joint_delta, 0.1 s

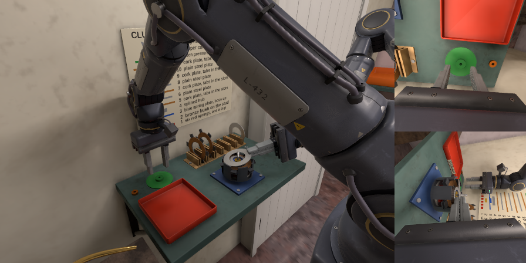R joints 7 61 23 124 132 42 -117, 408 108 82, 35 90 -26, 10 24 97, 1. L joints 18 42 5 80 -28 56 10, 536 349 50, 0 0 -100, -15 99 0, 41. Torso joints 471. Base. Camera 19 495 408, 79 -43 -43, -49 -87 -4

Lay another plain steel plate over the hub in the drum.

R507508505497500496492499 L500498500500500502500500 T498 B500500500
